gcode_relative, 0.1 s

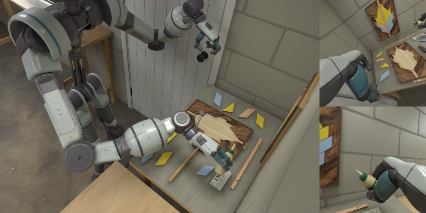R 832 -117 1013, 74 5 -67, 54 -64 55, 37, tips 21 27 153, 29 83 154, 7 85 154. L 535 392 1167, 0 0 -100, -100 0 0, 28, tips 24 -25 133, 25 -92 135, 8 -55 93. Base. Camera 804 -719 1897, -30 62 -73, 89 46 3

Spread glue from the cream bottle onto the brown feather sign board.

T1 G91 G1 X-0.1 Y-8.8 Z-4.9 A4.2 B-0.8 C-0.1 S22.0
T2 G91 G1 X0.0 Y0.0 Z0.0 A0.0 B0.0 C0.0 S27.8
